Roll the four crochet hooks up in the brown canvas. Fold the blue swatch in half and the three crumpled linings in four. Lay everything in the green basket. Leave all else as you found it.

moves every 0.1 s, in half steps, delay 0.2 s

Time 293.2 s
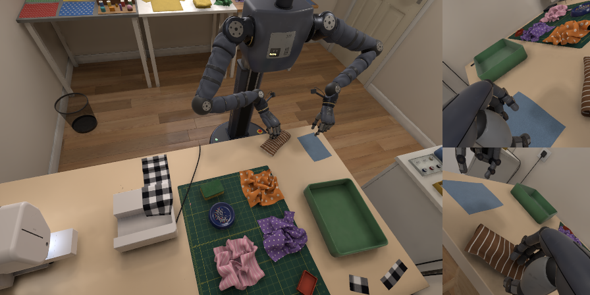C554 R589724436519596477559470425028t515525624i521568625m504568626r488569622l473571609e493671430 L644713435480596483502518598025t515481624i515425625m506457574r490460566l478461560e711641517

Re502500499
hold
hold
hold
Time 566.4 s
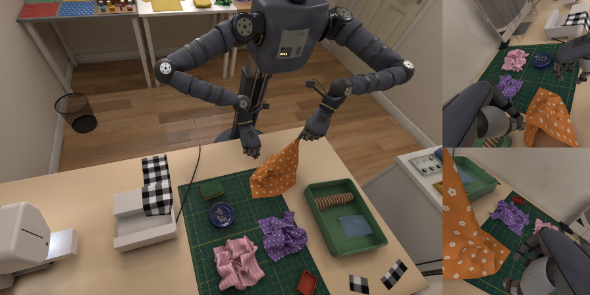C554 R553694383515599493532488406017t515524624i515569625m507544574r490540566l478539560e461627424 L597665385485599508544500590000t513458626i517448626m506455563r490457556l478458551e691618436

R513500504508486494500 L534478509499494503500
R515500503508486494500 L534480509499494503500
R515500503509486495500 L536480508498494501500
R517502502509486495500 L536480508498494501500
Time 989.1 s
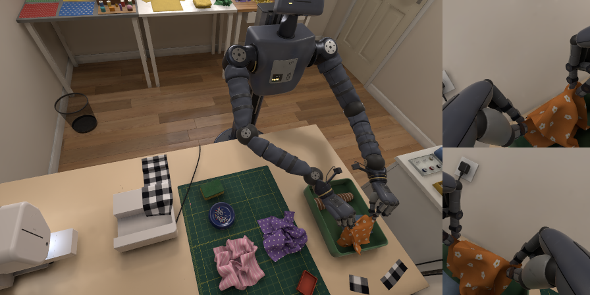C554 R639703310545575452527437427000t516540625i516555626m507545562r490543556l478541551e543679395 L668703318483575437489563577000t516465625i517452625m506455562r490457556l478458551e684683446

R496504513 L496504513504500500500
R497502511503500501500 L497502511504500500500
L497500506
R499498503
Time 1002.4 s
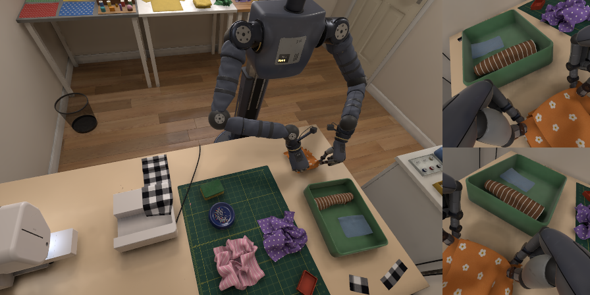C554 R616723383528594521533510406000t515541625i516556626m507545562r490543556l478541551e513669407 L646722391466594504484490598000t515465625i517452625m506455562r490457556l478458551e696670485

hold
hold
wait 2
L499502503498500501500
R497502504498500501500 L498502505
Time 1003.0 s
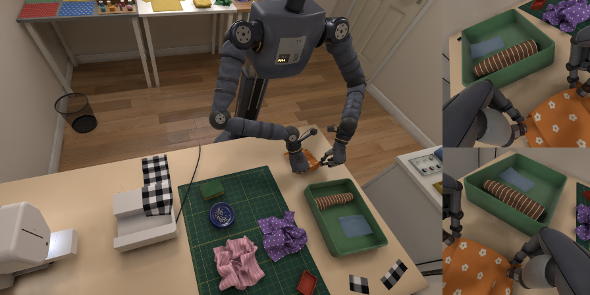C554 R616723382528594520533510406000t515541625i516556626m507545562r490543556l478541551e514669407 L646723390466594503484491598000t515465625i517452625m506455562r490457556l478458551e695670484

R497502508496500500500 L497502508497500499500
R497502511 L497502511496500500500
R497502511496500497500 L498502513496500500500
R497502511495500498500 L497502511495500498500
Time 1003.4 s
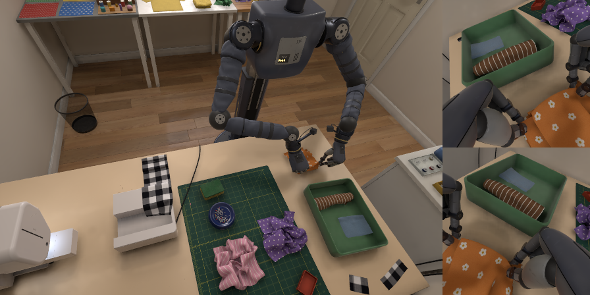C554 R616724383528594519533509406000t515541625i516556626m507545562r490543556l478541551e513670408 L646724391466594502484492598000t515465625i517452625m506455562r490457556l478458551e695670486

R498502510 L497502508
R498502505497500499500 L498504505
L499502503
R498500501
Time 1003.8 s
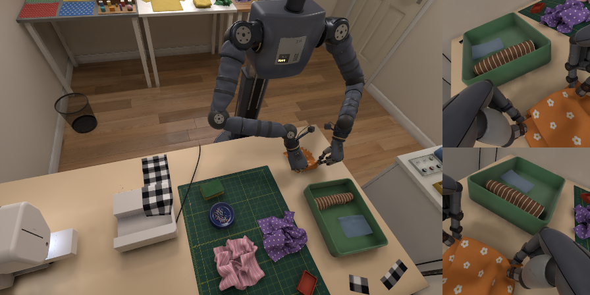C554 R616724385529594516534506406000t515541625i516556626m507545562r490543556l478541551e512671409 L645724393467594499484495599000t515465625i517452625m506455562r490457556l478458551e695671489

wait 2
Lt501486496
Lt500492497i501504498m500501503r500501502l500501501
Lt500502499i499490501m500502507r500501503l501502505
Lt499509499i497478502m500500508r500502508
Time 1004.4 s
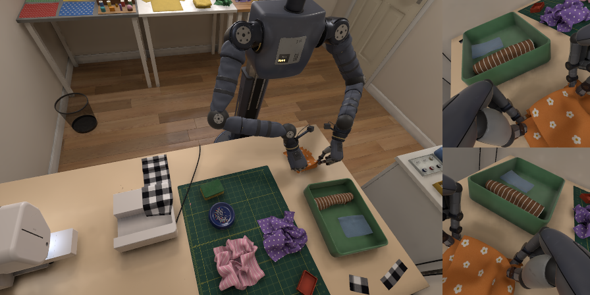C554 R615724386529594516534505406000t515541625i516556626m507545562r490543556l478541551e512671409 L645725393467594499484495599000t515465625i517452625m506455563r490457556l478458551e695671489

Lt500510500i498479500m500499507r500502507l501502507
Lt500509500i499486499m500500503
Lt500504500i500496499m500500502r500501503l500501502
Lm500500502l500500501
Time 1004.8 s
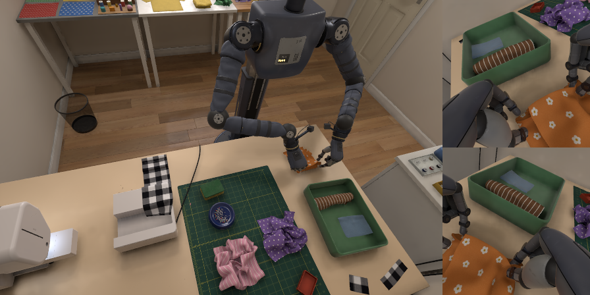C554 R615724386529594516534505406000t515541625i516556626m507545562r490543556l478541551e512671409 L645724393467594499484495599015t515474624i515432625m506456572r490459564l479461559e695671489

Li500501500
Lm500500502
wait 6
L500498500t500503500i499497500
L497494499
L497490499t500502500i500498500
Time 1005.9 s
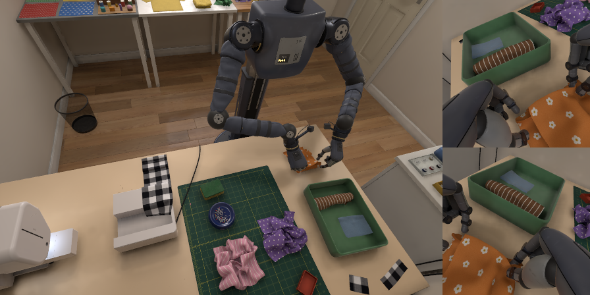C554 R615724386529594516534505406000t515541625i516556626m507545562r490543556l478541551e512671409 L645724393467594499484495599016t515475624i515431625m507456574r490460566l479461559e695671489

L495490498
L492492497498500501500
L487494498499502503500
L487498498500502504500
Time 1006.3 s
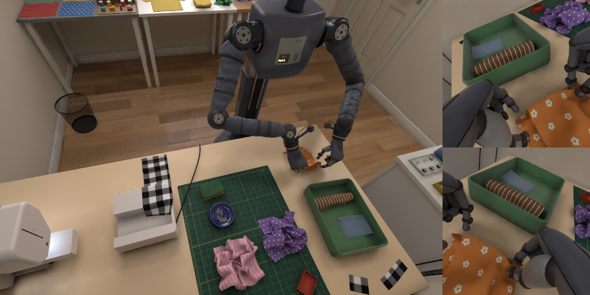C554 R615724386529594516534505406000t515541625i516556626m507545562r490543556l478541551e512671409 L644723393467594499484495599020t515478624i515429625m507456574r490460566l479461559e695671489

L487500496498502505500
L485502497498504505500
L485502497499504507500e503498492
L487502496499504507500
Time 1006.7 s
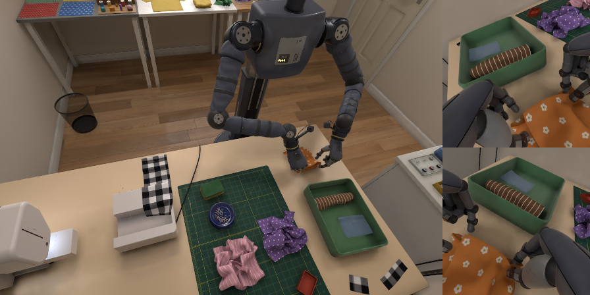C554 R615724385529594516534505406000t515541625i516556626m507545562r490543556l478541551e512671409 L641722392464593498485496599020t515478624i515429625m507456574r490460566l479461559e694672488

R500500500 L489504497498504505500
L492506497499502503500
L493510499499500503500
L495512498
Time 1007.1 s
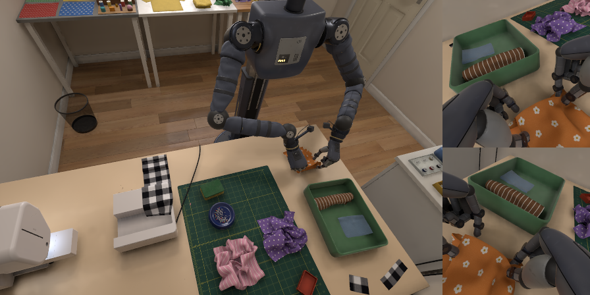C554 R615724385529594516534505406000t515541625i516556626m507545562r490543556l478541551e512671409 L638723391460592499488496599020t515478624i515429625m507456574r490460566l479461559e694672487

L497512499
L500510500
L500508500
hold
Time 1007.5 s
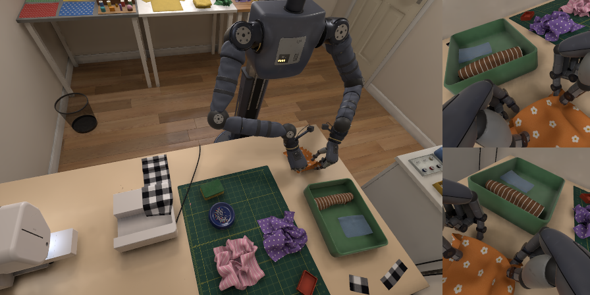C554 R615724386529594516534505406000t515541625i516556626m507545562r490543556l478541551e512671409 L637725391459591499488496599020t515478624i515429625m507456574r490460566l479461559e693672487

hold
hold
Lt500495500i499504500
hold
Lt500495500i500504500
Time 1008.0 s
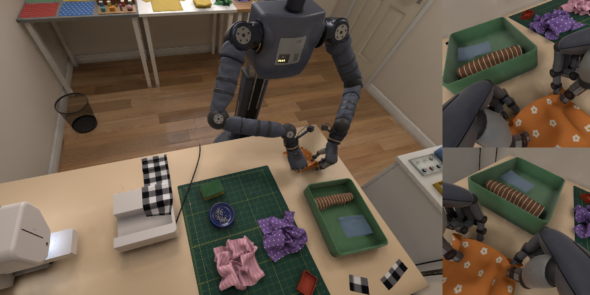C554 R615724386529594516534505406000t515541625i516556626m507545562r490543556l478541551e512671409 L637726391459591499488496599019t515477624i515430625m507456574r490460566l479461559e693673487

Lt500496500i500504500
Lt500496500i500504500
Lt500496500i500504500
Lt500496500i501504500
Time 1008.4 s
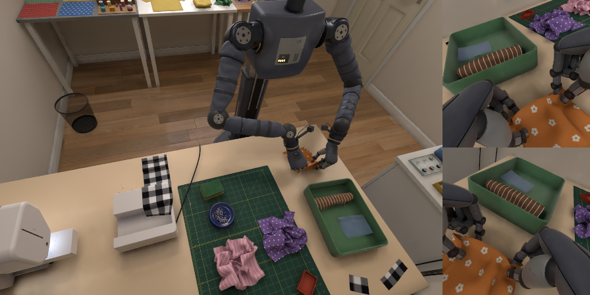C554 R615724386529594516534505406000t515541625i516556626m507545562r490543556l478541551e512671409 L637726391459591499488496599011t515471624i515435625m507456574r490460566l479461559e693673487

Lt500496500i501504500
Lt500496500i501504500
Lt500496500i500504500
Lt500496500i500504500
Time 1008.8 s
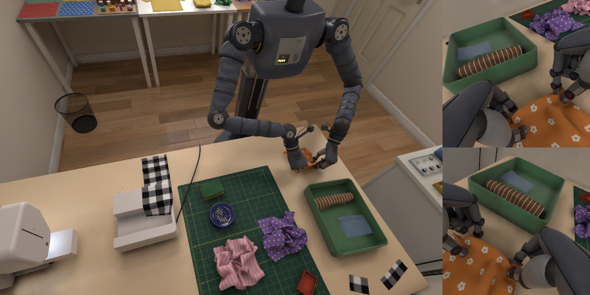C554 R615724386529594516534505406000t515541625i516556626m507545562r490543556l478541551e512671409 L638726391459591499488496599004t515466624i516439625m507456574r490460566l479461559e693673487

Lt500496500i500504500
Lt500496500i501505500
Lt500495500i501505500
Lt500495500i501505500
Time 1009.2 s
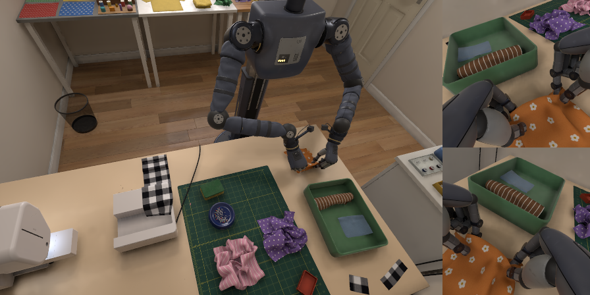C554 R615724386529594516534505406000t515541625i516556626m507545562r490543556l478541551e512671409 L638726391459591499488496599000t515463624i516443626m507456574r490460566l479461559e693673487

Lt500494500i501506499
Lt500492499i501507498
Li500506498
Lt500489496i501511496m500500499r500500499
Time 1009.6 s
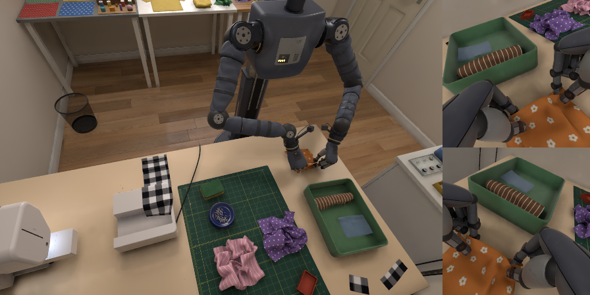C554 R615724386529594516534505406000t515541625i516556626m507545562r490543556l478541551e512671409 L638726391459591499488496599000t515461626i517445627m507456574r490460566l479461559e693673487

Lt501482493i503519493m500500497r500500497l501499498
Lt503476490i505525490
Lm500500497r500500497l501499497
Lt502476490m500500497r500500497l501500497
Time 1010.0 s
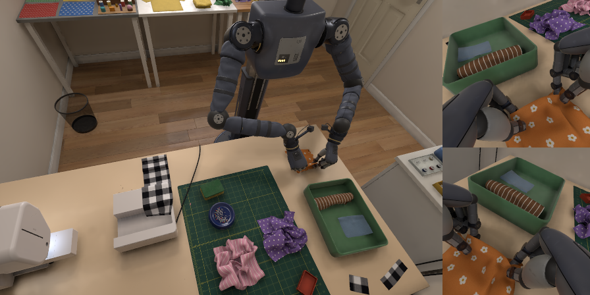C554 R615724386529594516534505406000t515541625i516556626m507545562r490543556l478541551e512671409 L638726391459591499488496599000t515460626i516445626m507456572r490460564l479461558e693673487

Lm500500497
Lm500500497r500500497l500500498
Lm500500497r500499497l500500498
Lm500500497l500500498
Lm500500497r500499497l500499498
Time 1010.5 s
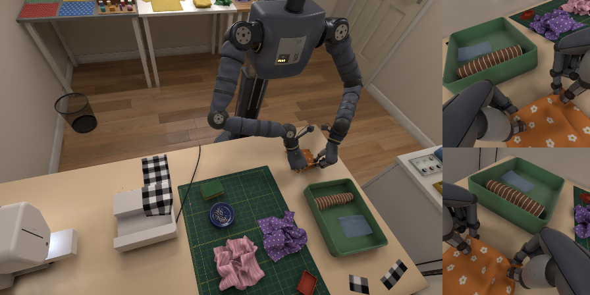C554 R615724386529594516534505406000t515541625i516556626m507545562r490543556l478541551e512671409 L638726391459591499488496599000t515461626i516446626m507456568r490460560l479460555e693673487

Lm500500497l500499498
Lr500499498
Lm500499498l500499499
Lr500498499l500499499
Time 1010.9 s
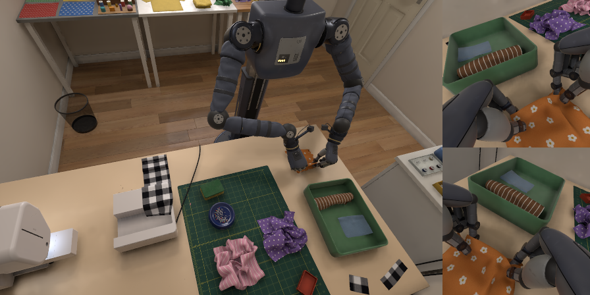C554 R615724386529594516534505406000t515541625i516556626m507545562r490543556l478541551e512671409 L638726391459591499488496599000t515461626i516446626m507456563r490459556l478459552e693673487

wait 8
R499494503 L499494503t503473489i505526489
R498490505 L497490508500502500500t503473488i505526488
R497486508 L498486510i505527488
R498486510 L498486510t503472488
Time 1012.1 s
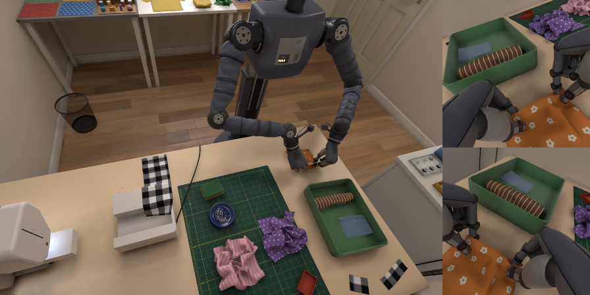C554 R615723386529594516534505406000t515541625i516556626m507545562r490543556l478541551e512671409 L637725392459591499489496599000t515462626i516447626m507455563r490457556l478458551e693672487

R498484510 L497484508
R497482508 L497484508500502500500
R498482510499498498500e495490494 L500482509
R500480509 L500480509
